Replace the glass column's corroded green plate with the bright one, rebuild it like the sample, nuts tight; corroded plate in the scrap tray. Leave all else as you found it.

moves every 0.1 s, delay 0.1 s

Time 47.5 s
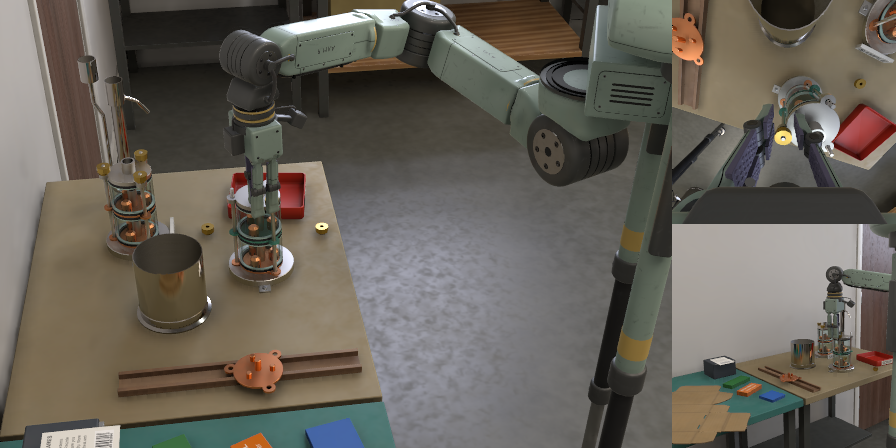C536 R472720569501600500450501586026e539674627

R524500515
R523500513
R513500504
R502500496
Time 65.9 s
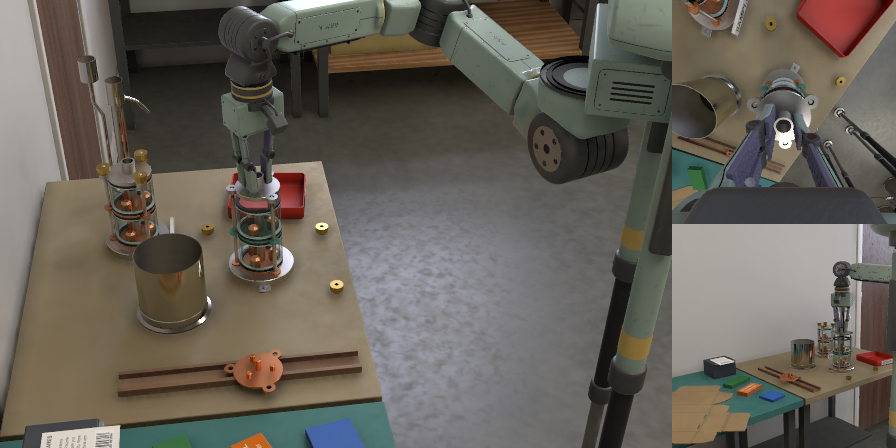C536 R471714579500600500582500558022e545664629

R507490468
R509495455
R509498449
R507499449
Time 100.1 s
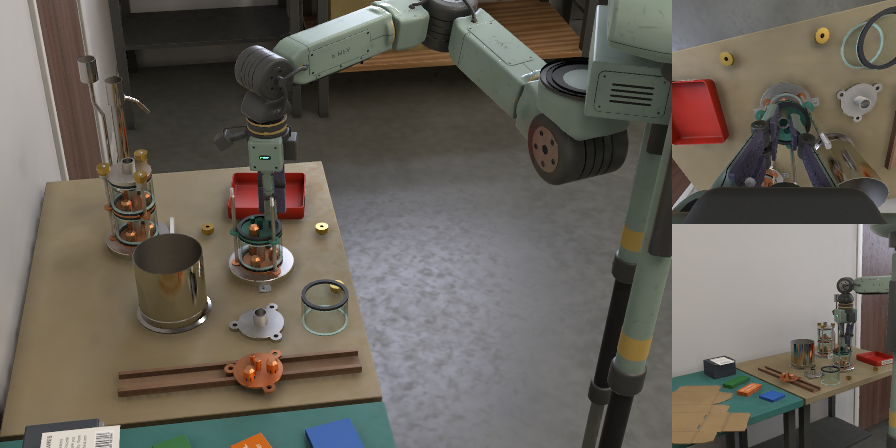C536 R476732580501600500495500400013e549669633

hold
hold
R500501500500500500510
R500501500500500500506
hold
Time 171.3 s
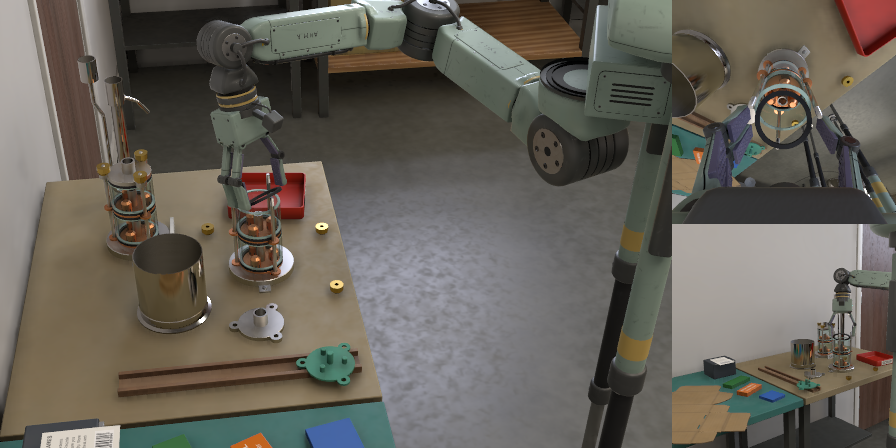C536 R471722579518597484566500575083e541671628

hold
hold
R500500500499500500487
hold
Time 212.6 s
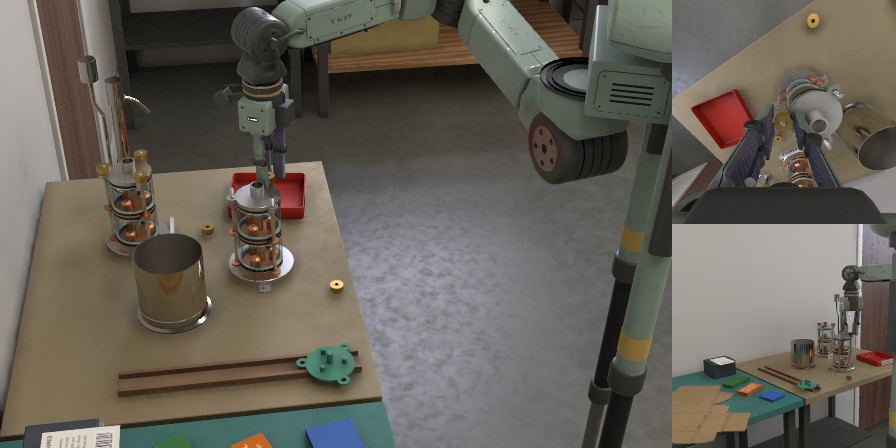C536 R474719589500600500464500407026e554657632

R488500508
R486500505
R490500499
R504500493
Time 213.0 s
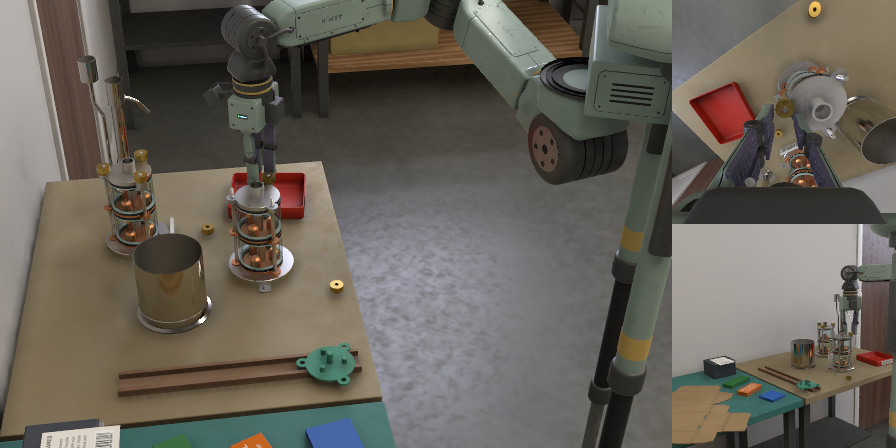C536 R469720591501600500464500407026e550658630

R518500490
R525500488
R524500489
R514500497
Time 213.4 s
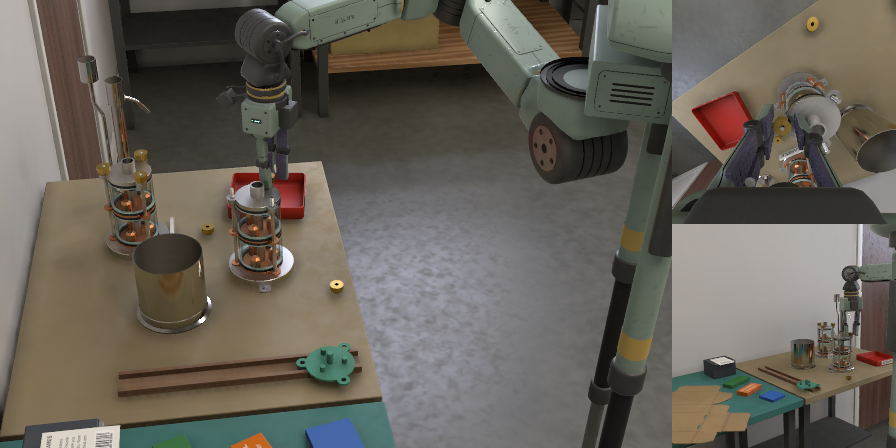C536 R477720588500600501464501407026e554656632

R501499504
R490499508
R485500508
R483501508
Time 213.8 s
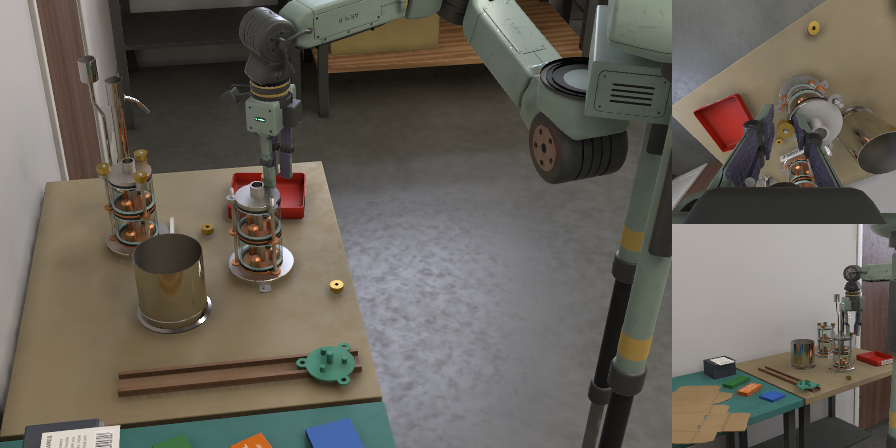C536 R475719589501600500465500406026e555657632

R483501508
R485500504
R490500498
R504500492
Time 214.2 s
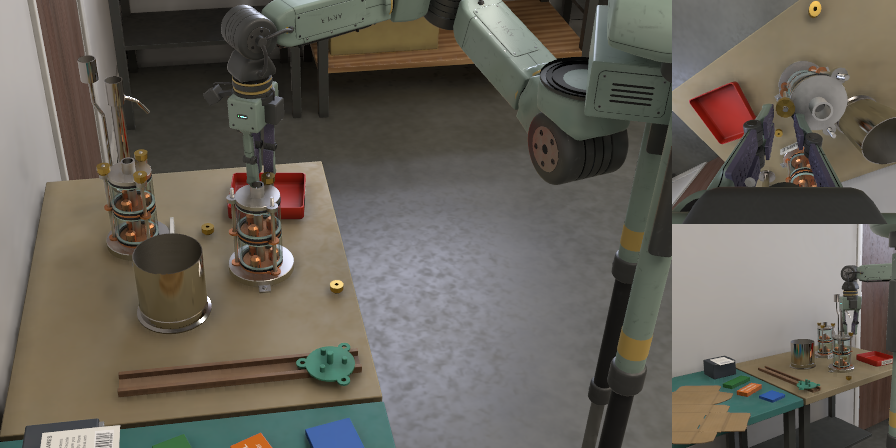C536 R469720591501600500464500407026e551657630

R518500490
R526499488
R525499489
R514500496
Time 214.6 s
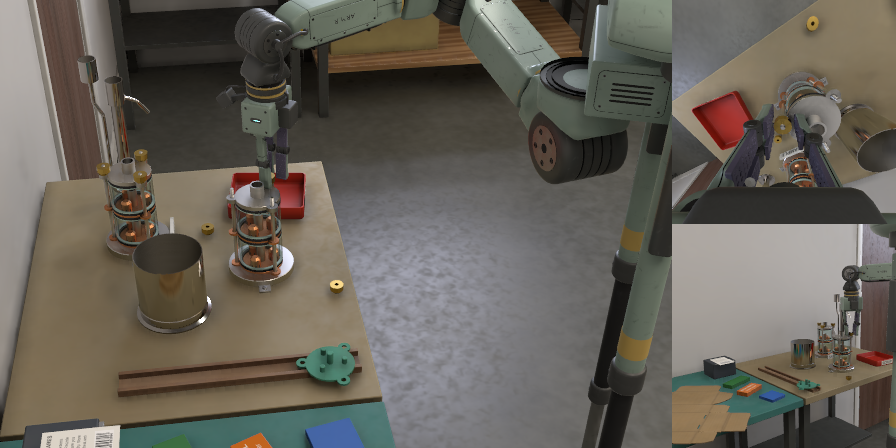C536 R477719588500600501464501407026e554656632

R501500504
R490500507
R485500505500498500500
R489500502500488500500
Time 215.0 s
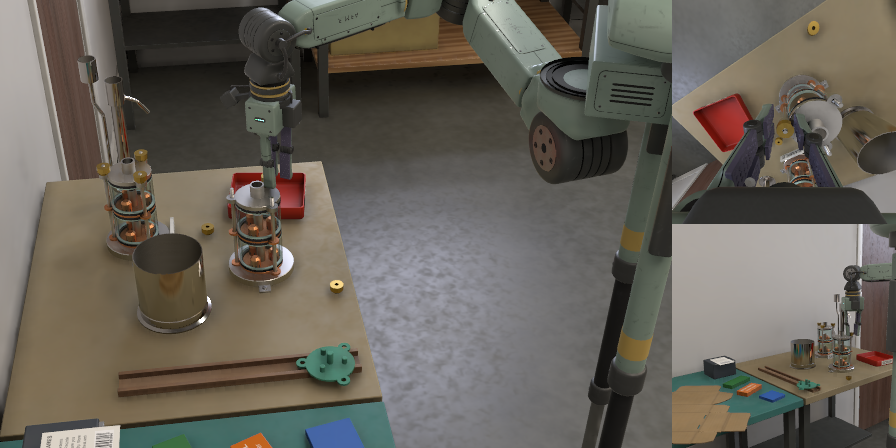C536 R475719589500600500466500406026e555656632

R496501500500475500500
R500500500500461500500
R501500500500454500500
R500500500500458500500
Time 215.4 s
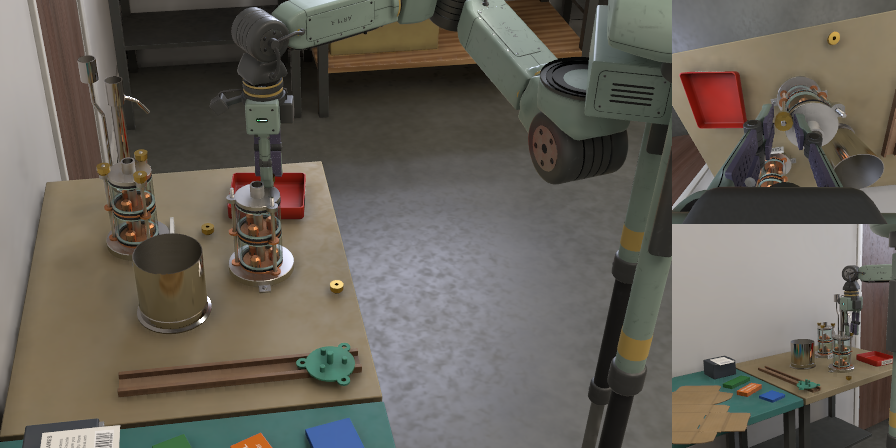C536 R474719589500600500508500400026e553659632

R500501500500468500487
R500500500500480500500
hold
R500500500500509500500
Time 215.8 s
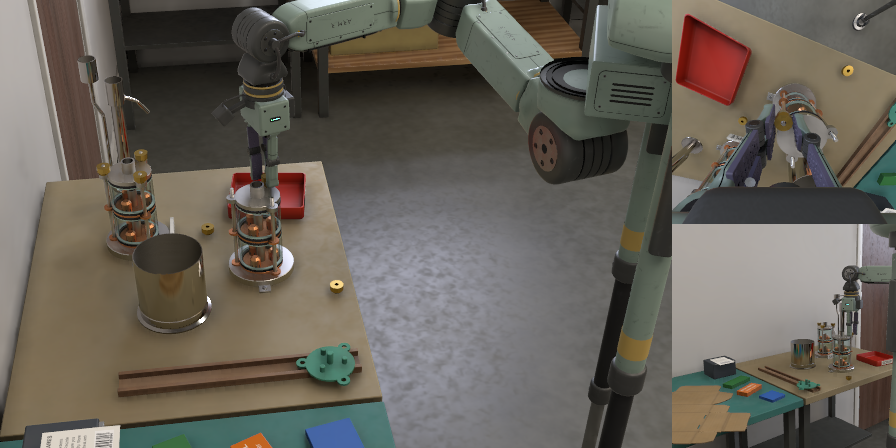C536 R474720589500600500548500412022e553662633

R500500500500525500500
R500500500500539500500e501495499
R500500500500549500500
R500500500500552500500
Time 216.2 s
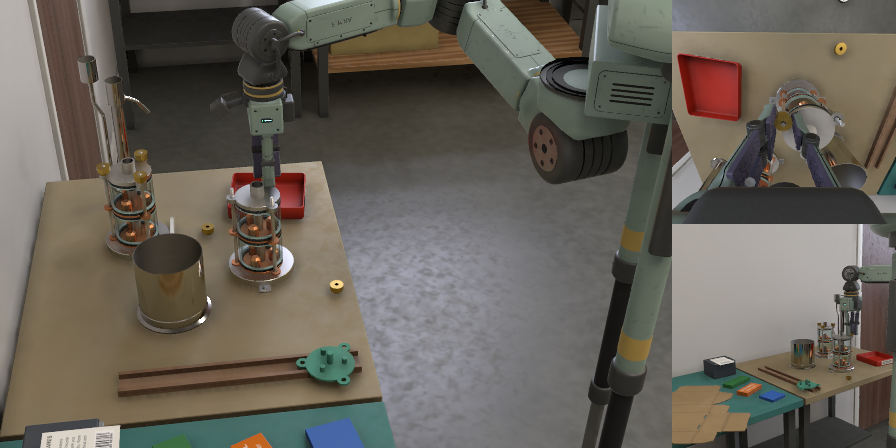C536 R474720589500600500506500400021e553661633

R500500500500553500500
R500500500500553500500
R500500500500554500490e500500500
R500500500500555500500
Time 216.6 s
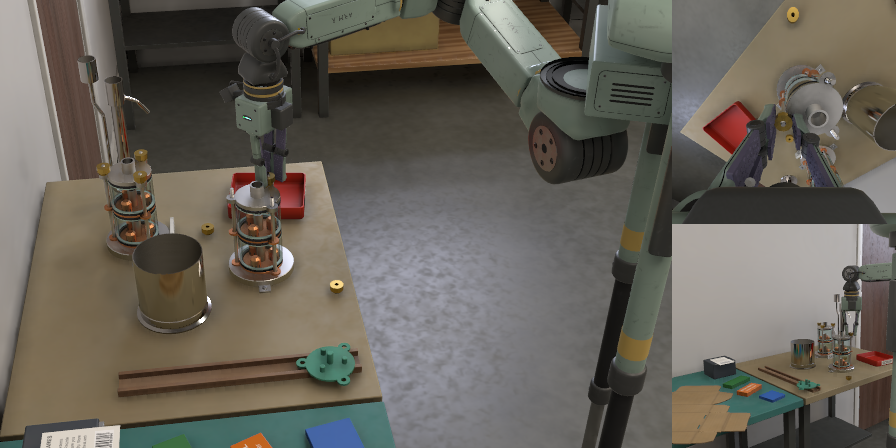C536 R474720589500600500426500432021e554656632

R500500500500554500500e500494498
R500500500500554500500e499504501
R500500500500554500500
R499500499499555500500e501494498
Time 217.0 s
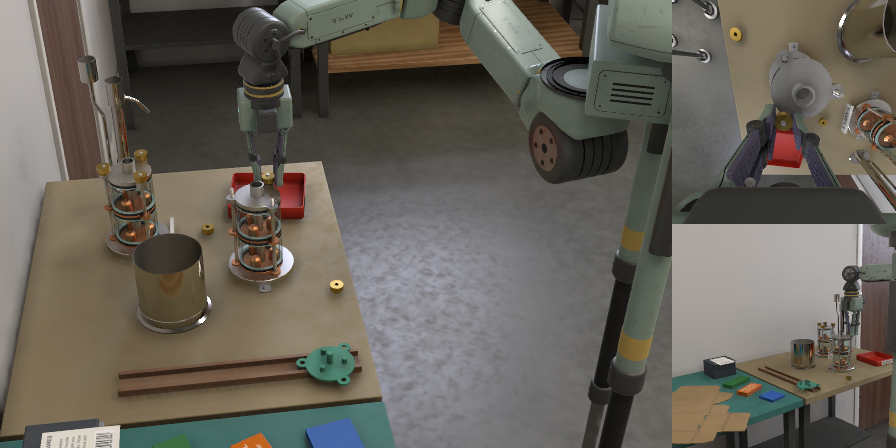C536 R474720589500600500400500506021e554655631

R499500499500553500500
R499500500500545500500
R499500500500535500500
R499500500500521500500
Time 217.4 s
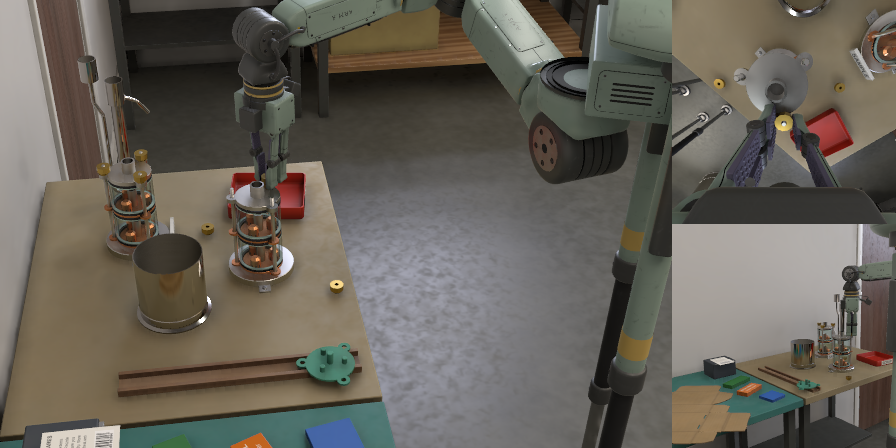C536 R474720589501600500423500564021e555651630

R499500500500512500500
hold
hold
R499500500500502501510
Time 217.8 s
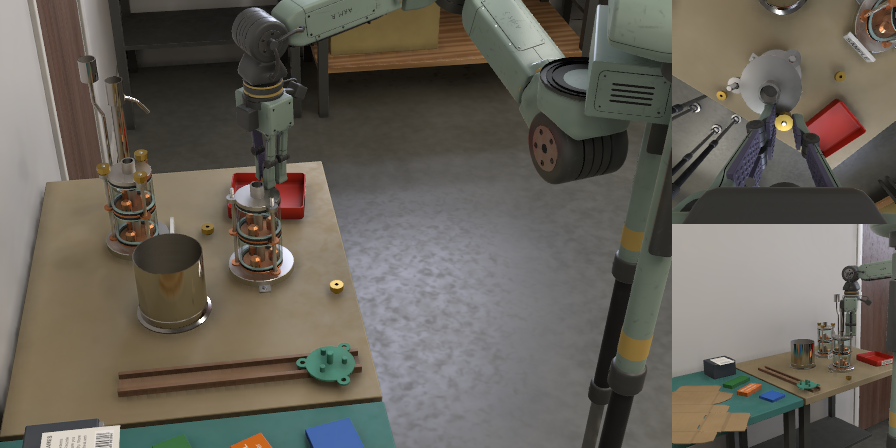C536 R474720589501600500429501571021e555650629

R499500500500502501508
hold
hold
R500499500
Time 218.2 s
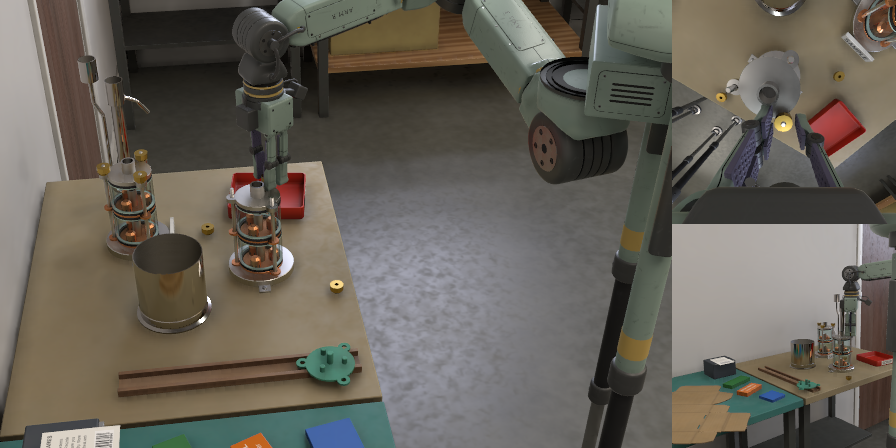C536 R474720589500600500430500572029e555650629

R500493500
R500487500500499500500
R498484501500496500500e500500500
R495484503500492500505e497507502
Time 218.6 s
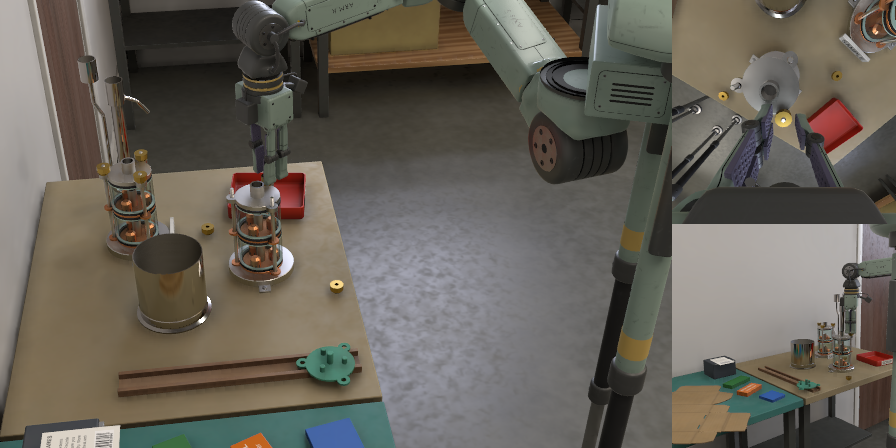C536 R474716589500600500429500571029e555649629

R484488509500484500500e488512500
R471492516500475500500
R461497521500469499500
R458502524500467500500
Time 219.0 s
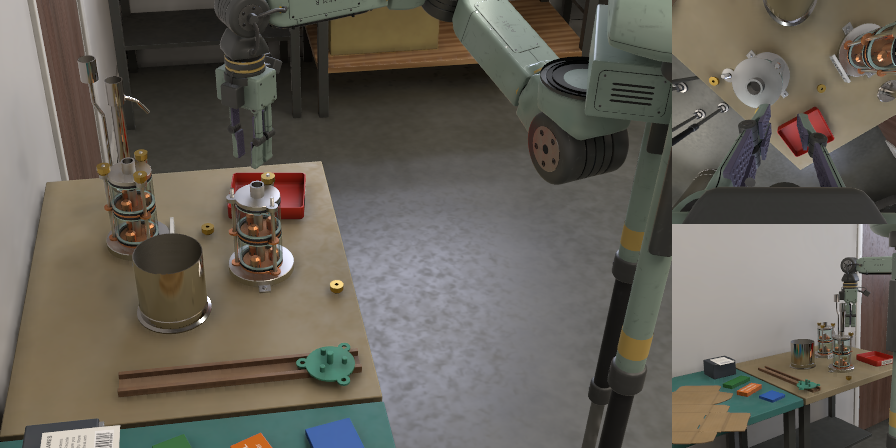C536 R465711594500600500412500548034e550653628

R460511523500464501500
R467522519500462501500
R475537514501458501500
R483549510501456501500
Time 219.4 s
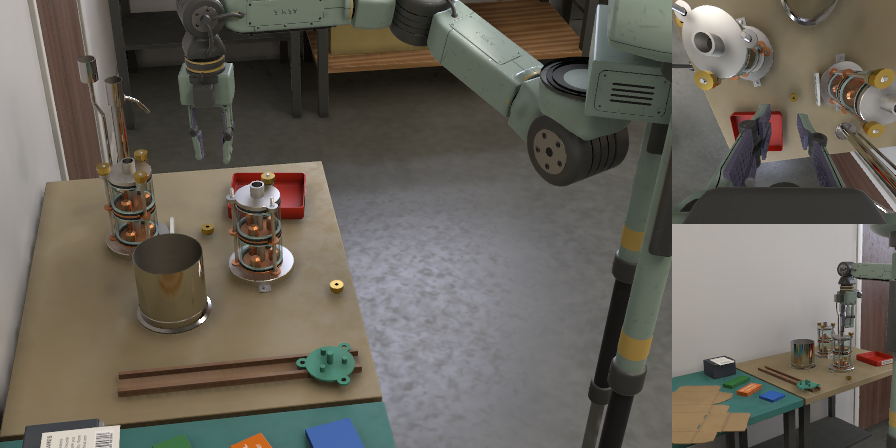C536 R448720603501600499401501486034e536664622

R489554506500457501500
R494555504500460501500
R497548501500467501500
R498540500501474501500
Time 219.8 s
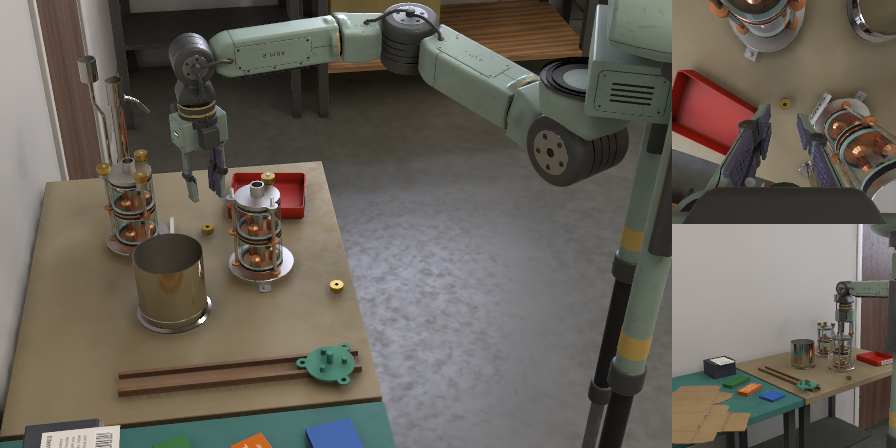C536 R445740605501600499421500438034e533674622

R499526500501484501500
R500515500500492501500
R500506500
hold
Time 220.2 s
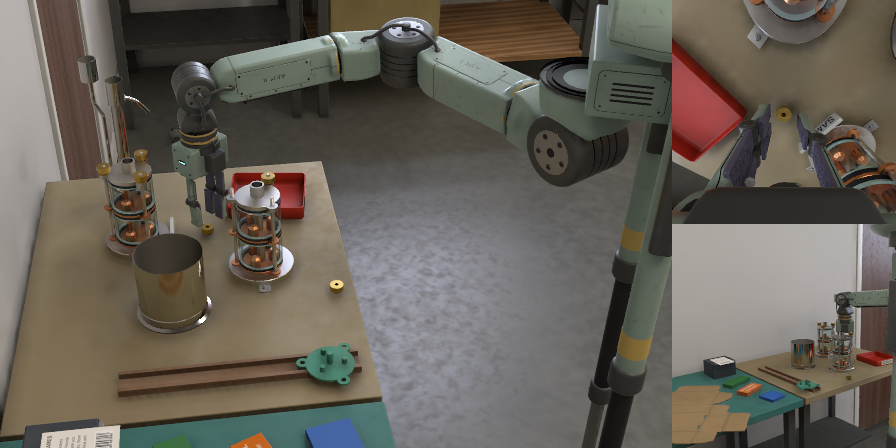C536 R444751605500600500436500423034e533681623

hold
R500502500500506500500
R500504500500512500500
R500508500500512500500
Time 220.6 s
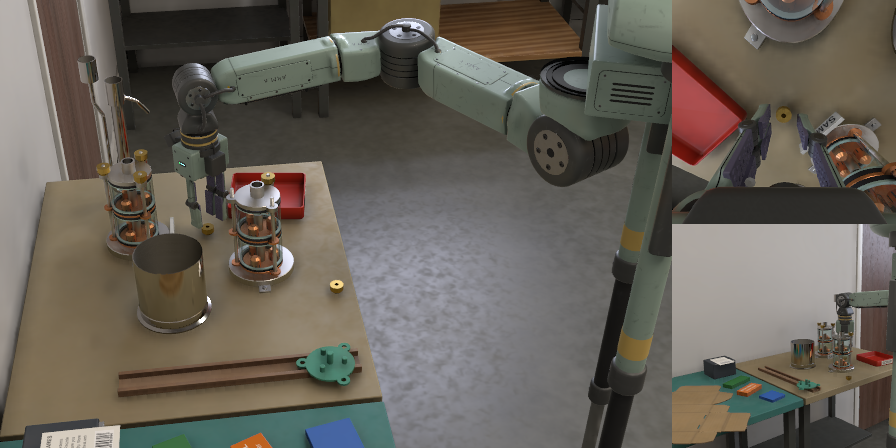C536 R444752605500600500430500429034e533682623

R500511499500508500500
R500512499500504500500
R500511500
R500507501
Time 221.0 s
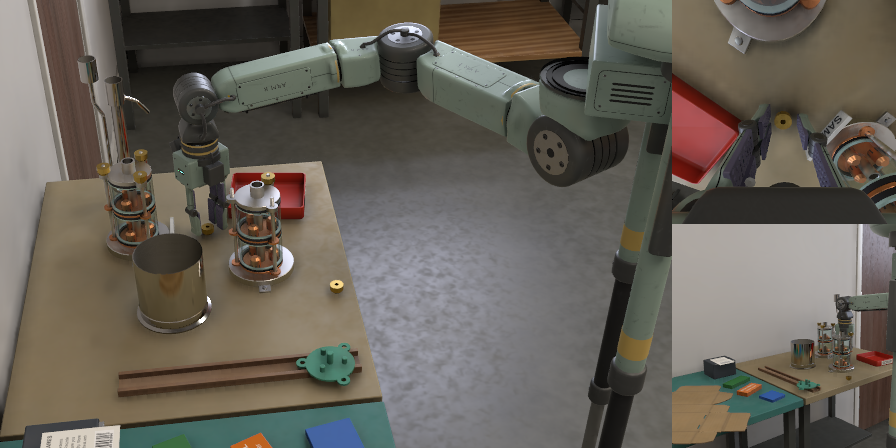C536 R444756605500600500425500434034e532684623

hold
hold
R500499500500500500481
hold
hold
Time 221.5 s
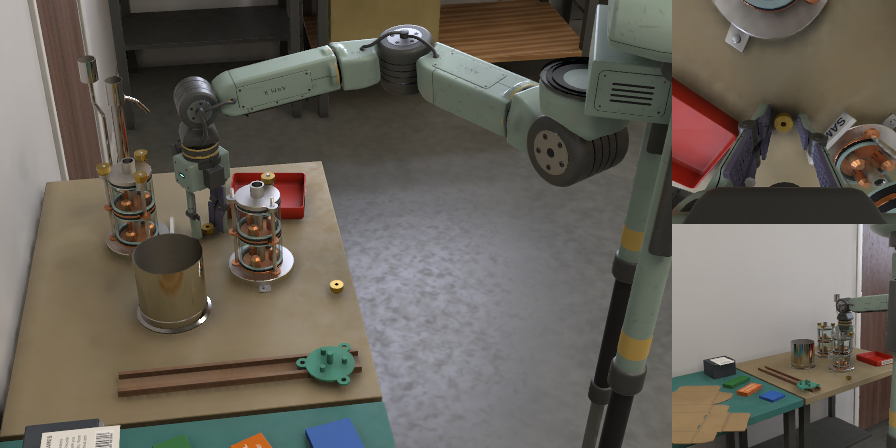C536 R444757605500600500425500434034e532684623

hold
hold
hold
hold
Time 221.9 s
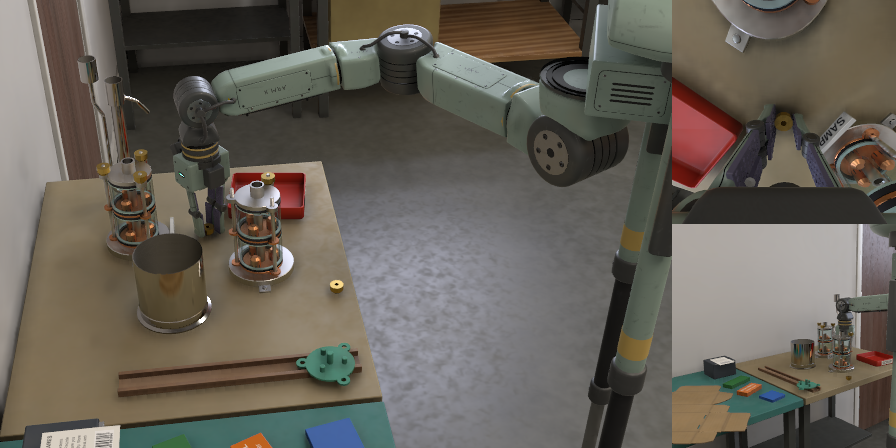C536 R444757605500600500425500434021e532684623

R500500500500500500490
hold
hold
hold
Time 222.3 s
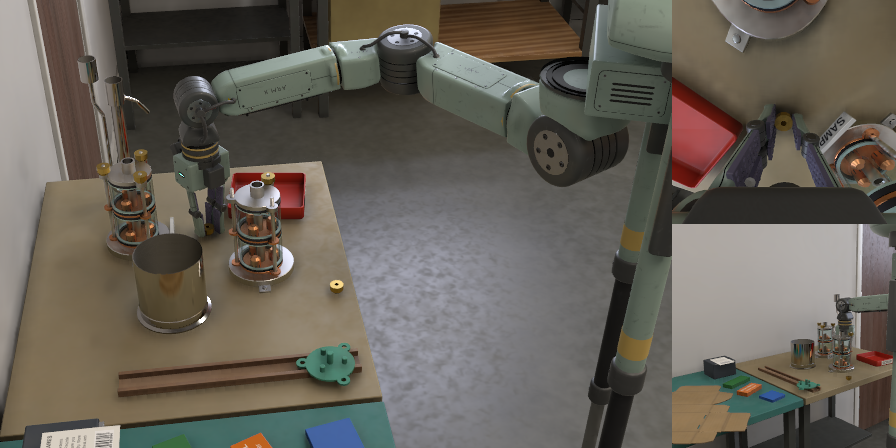C536 R444757605500600500425500434021e532684623

hold
R500494500
R500488500
R500482500
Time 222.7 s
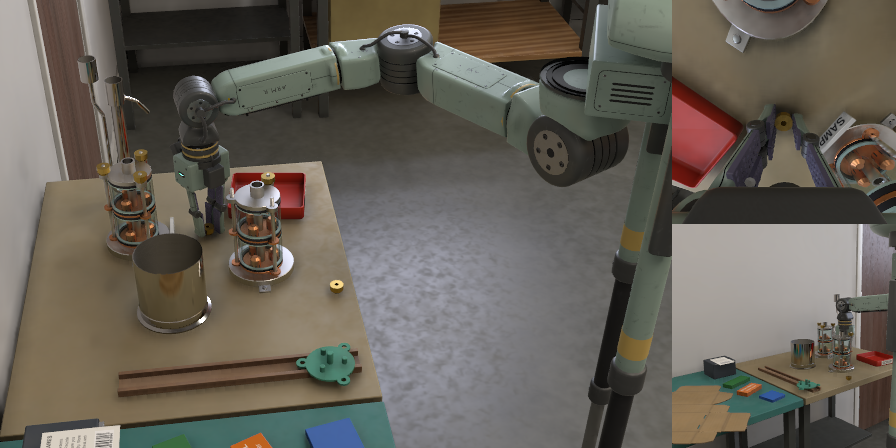C536 R444755605500600500425500434021e532683623

R500481500500497500500
R500480500500486500500
R500479499500474500500
R500476499500464500500
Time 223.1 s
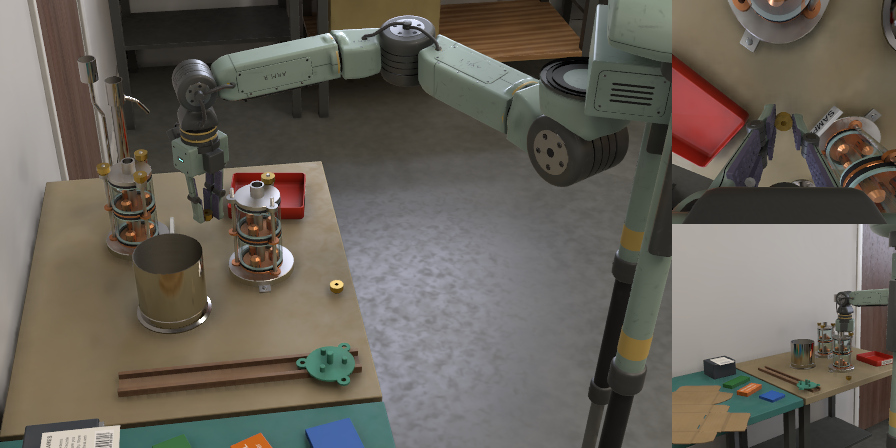C536 R444747605500600500434500425021e533679623

R500472499500456500500
R501471499500453500500
R501470498500451500500
R502471497500453500500
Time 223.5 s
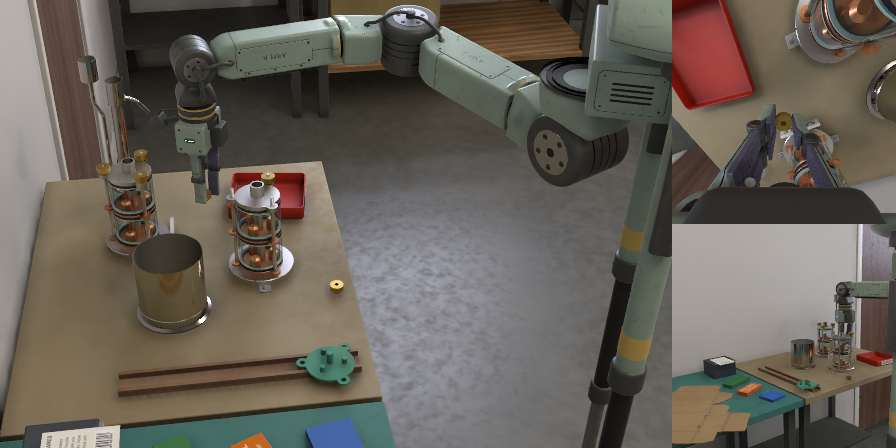C536 R444736604500600500485500401021e533675623

R502473496500453499500
R502474496500452500500
R503475495500452500500
R504476494500452500500
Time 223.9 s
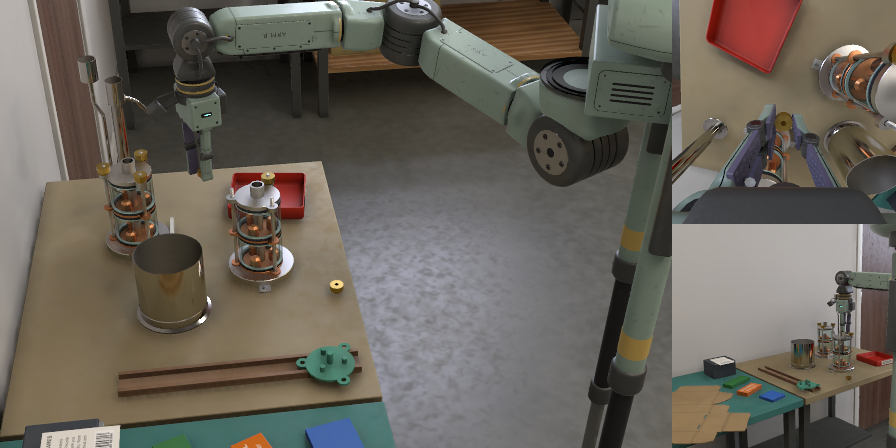C536 R445724603500600500554500416021e533670622

R504478492500453500500
R505480489500452500500
R507483488500452500500
R509487484500452500500
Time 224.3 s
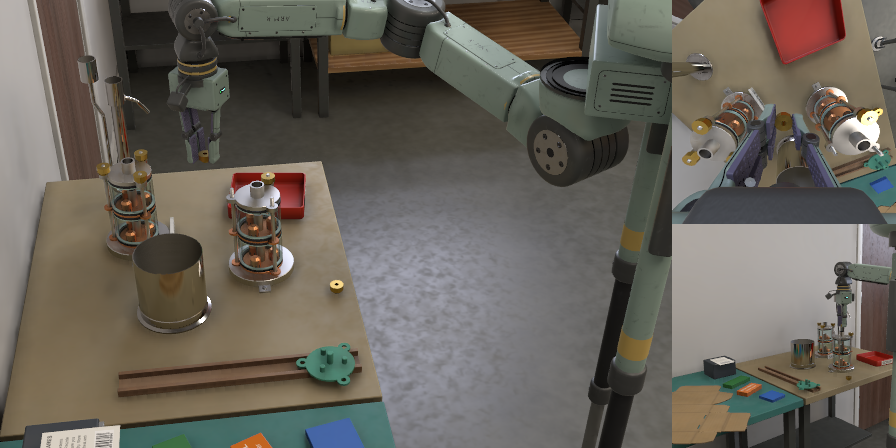C536 R447715599500600500596500472021e534666622

R511492480500453500500
R513496476500452500500
R515499474500452499500
R515500473500452499500
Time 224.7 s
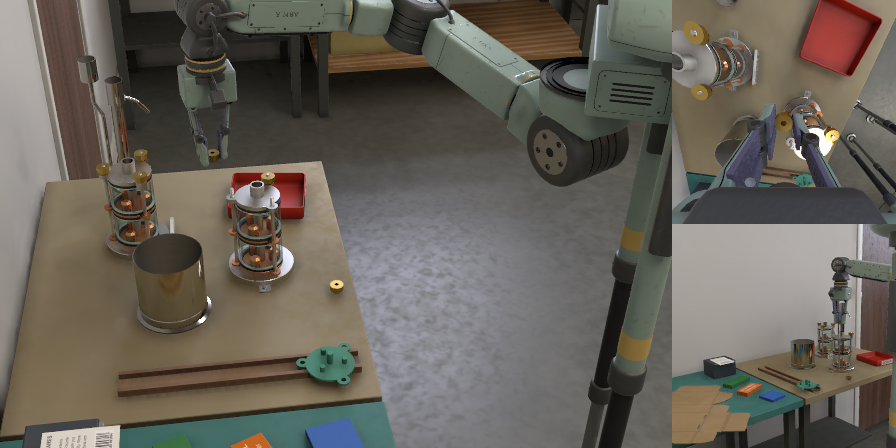C536 R452711591500600500591500542021e536666623

R515501474500453500500e502497501
R513504478499456500500e502497501
R509506484499462499500e501502501
R505508491500474499500
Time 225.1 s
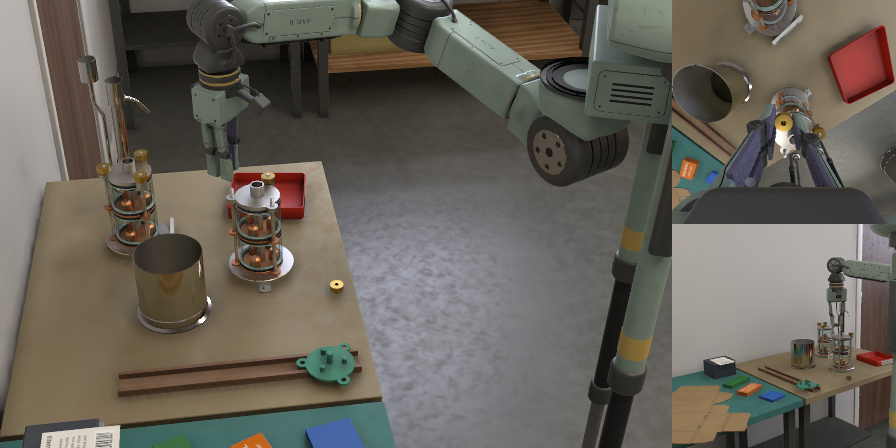C536 R459712580500600500536500593021e537666624

R502508496500488500500
hold
R500502500500499500500
hold
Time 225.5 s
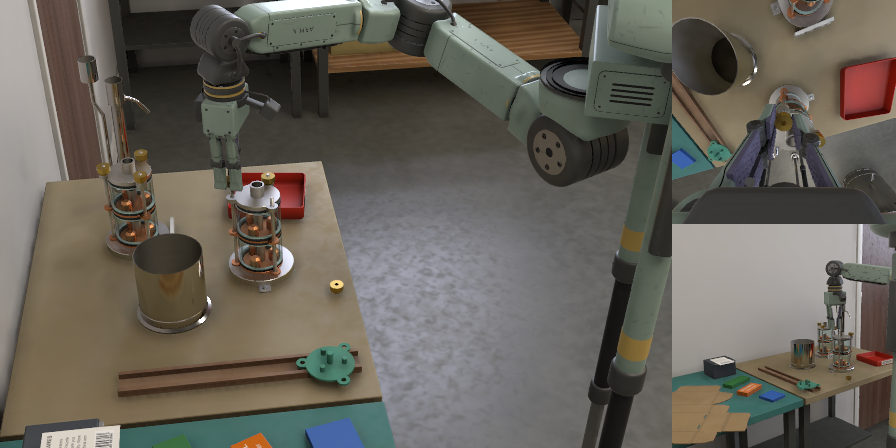C536 R460714578500600500519500598021e537667624

hold
R500502500
R500505499
R500507499
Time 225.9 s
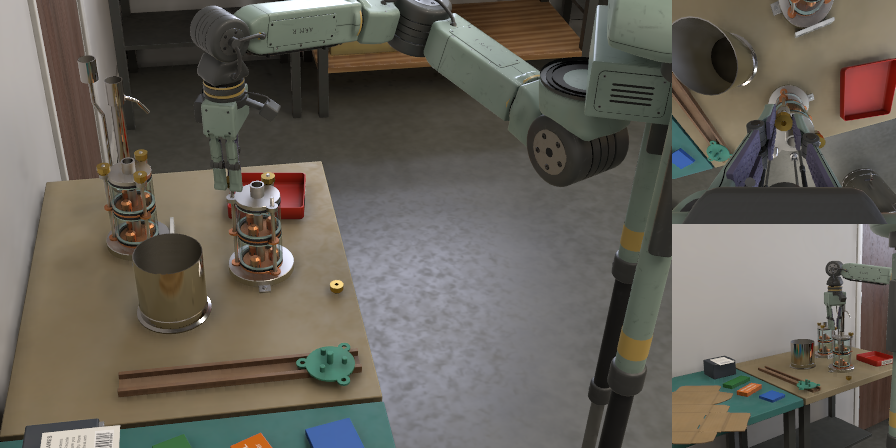C536 R460715578500600500518500598021e537668624

R500507500
R500506500
R500505500
R500503500
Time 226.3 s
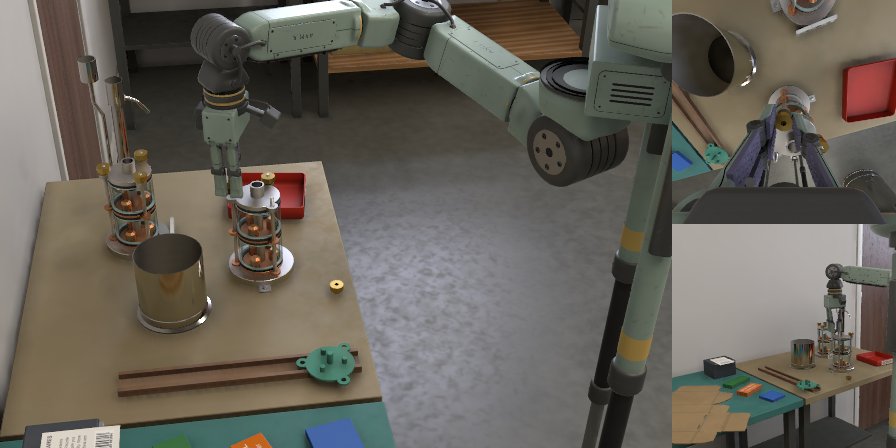C536 R460718578500600500518500598021e537669624

hold
hold
hold
R500500500499512500500
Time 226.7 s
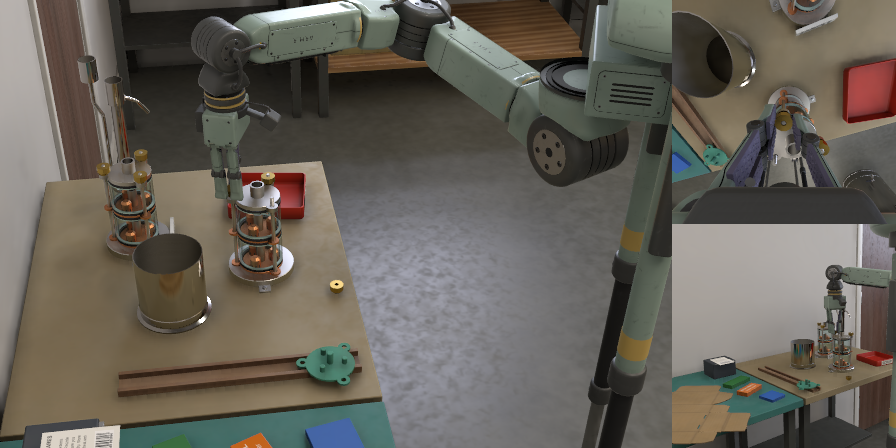C536 R460719578500600500519500598021e537669625

R500500500499525500500
R500500500500537500500
R500500500500546500500
R500500500500551500500
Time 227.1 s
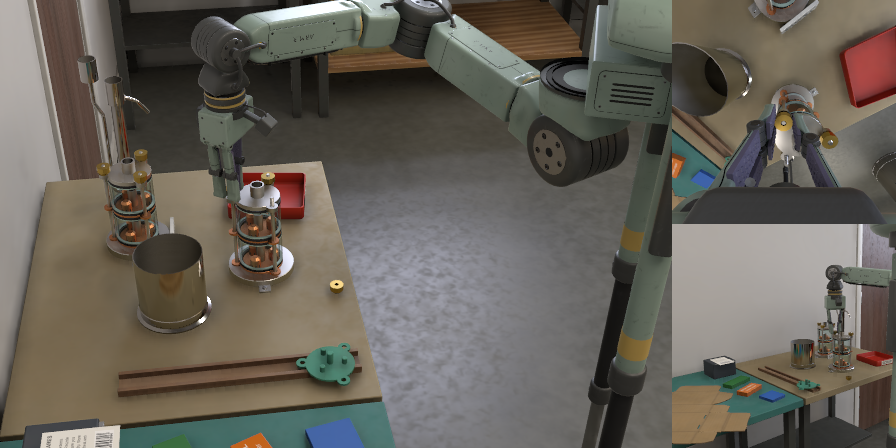C536 R460719578500600500549500587021e537668624

R500500500500549500500
R500500500500541500500
R500500500500531500500
R500500500500519500500
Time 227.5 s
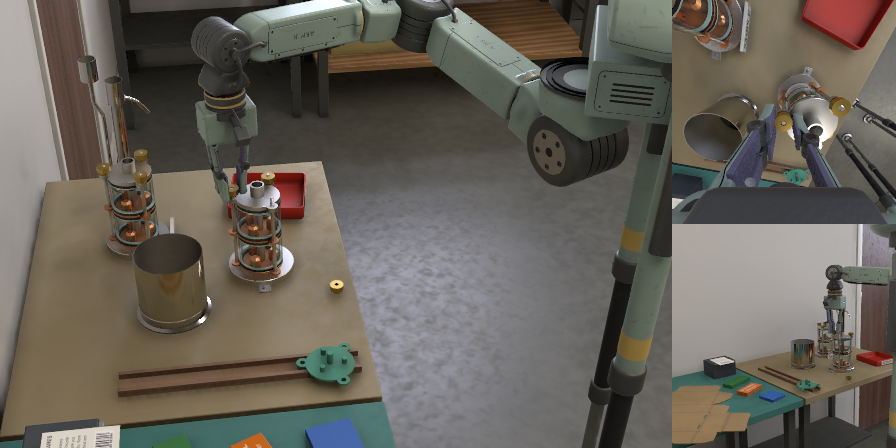C536 R460719578500600500594500535021e538665624

R500500500500509500510
R500500500500504500505
hold
hold
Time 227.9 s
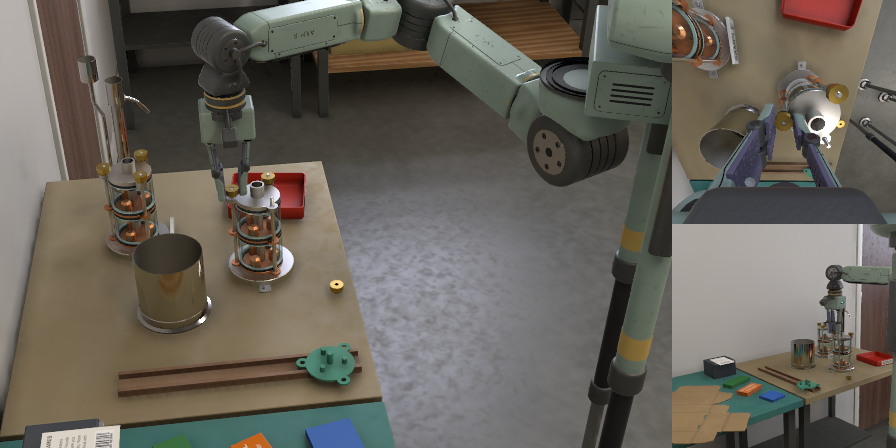C536 R460719578500600500599500516025e538664624

R500500499
R499501492
R499503485
R503502486
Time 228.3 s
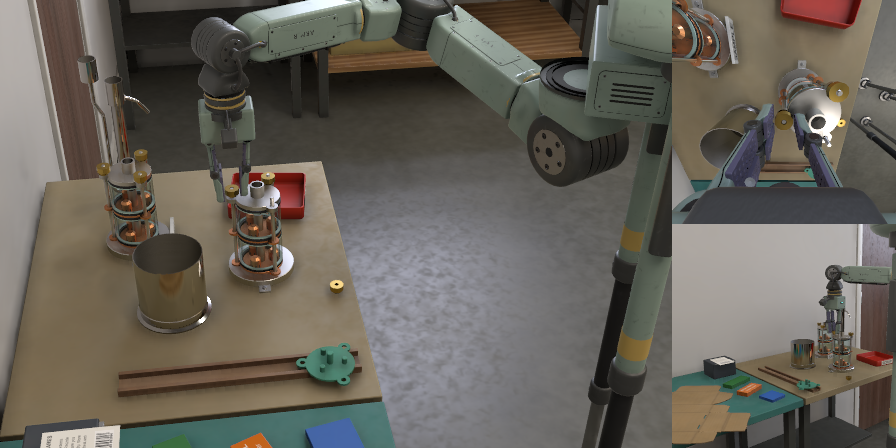C536 R460719577500600500599500516026e537664624

R506501492
R504500507
R499500520
R498500529
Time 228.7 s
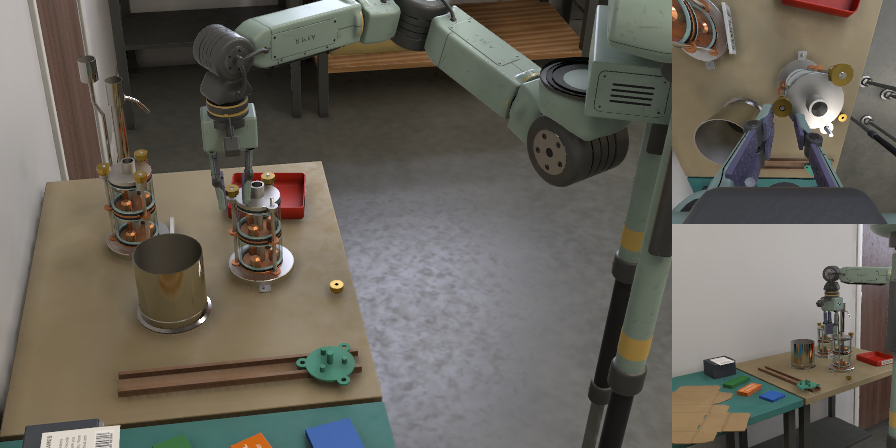C536 R461719573500600500599500516026e537664623

R497500528
R496500513
R496500498
R497500487
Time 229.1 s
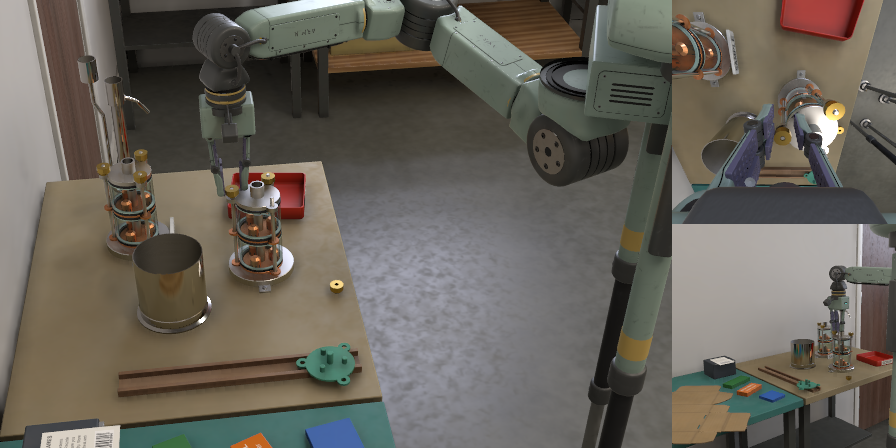C536 R460719583500600499599500516026e539665625

R500500483
R501500481
R502500481
R504500484
